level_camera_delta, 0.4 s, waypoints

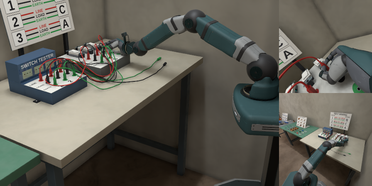R -198 586 1824, -98 21 6, 6 -1 100, 2, tips 18 33 107, 19 54 109, 7 45 64. Base. Camera 667, 0 43 90, 100 1 0

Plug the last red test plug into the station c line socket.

R508504500500501500498t498511493i505482485m500500499 B500500500
